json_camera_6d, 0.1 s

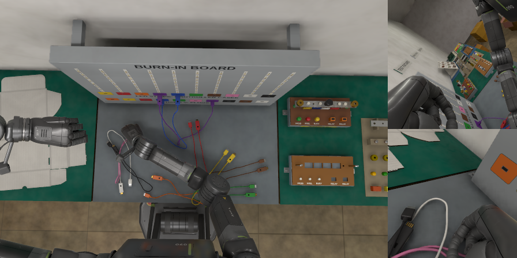R -296 43 1281, -23 25 94, -52 -85 10, 0, tips 18 40 106, 19 50 107, 7 45 63, -10 43 56, -22 42 51. L -318 16 818, 40 -8 91, -91 -18 38, 0, tips 17 -42 107, 19 -52 108, 6 -44 66, -10 -41 58, -21 -40 53. Base. Camera 1275, 1 -13 -99
{"right": {"position": [-0.296, 0.043, 1.281], "rotation": [-0.825, 0.462, -0.327, -0.517, -0.850, 0.104], "gripper": 0.000, "thumb": [0.018, 0.040, 0.106], "index": [0.019, 0.050, 0.107], "middle": [0.007, 0.045, 0.063], "ring": [-0.010, 0.043, 0.056], "little": [-0.022, 0.042, 0.051]}, "left": {"position": [-0.318, 0.016, 0.818], "rotation": [-0.134, 0.981, 0.143, -0.906, -0.180, 0.384], "gripper": 0.000, "thumb": [0.017, -0.042, 0.107], "index": [0.019, -0.052, 0.108], "middle": [0.006, -0.044, 0.066], "ring": [-0.010, -0.041, 0.058], "little": [-0.021, -0.040, 0.053]}, "base": [0.000, 0.000, 0.000]}

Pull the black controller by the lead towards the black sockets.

{"right": {"position": [-0.295, 0.045, 1.284], "rotation": [-0.825, 0.462, -0.325, -0.517, -0.849, 0.106], "gripper": 0.000, "thumb": [0.021, 0.058, 0.094], "index": [0.024, 0.034, 0.095], "middle": [0.007, 0.045, 0.063], "ring": [-0.010, 0.044, 0.056], "little": [-0.022, 0.042, 0.052]}, "left": {"position": [-0.318, 0.016, 0.818], "rotation": [-0.134, 0.981, 0.144, -0.906, -0.180, 0.383], "gripper": 0.000, "thumb": [0.018, -0.044, 0.105], "index": [0.020, -0.051, 0.107], "middle": [0.006, -0.044, 0.067], "ring": [-0.011, -0.042, 0.059], "little": [-0.021, -0.041, 0.053]}, "base": [0.000, 0.000, 0.000]}
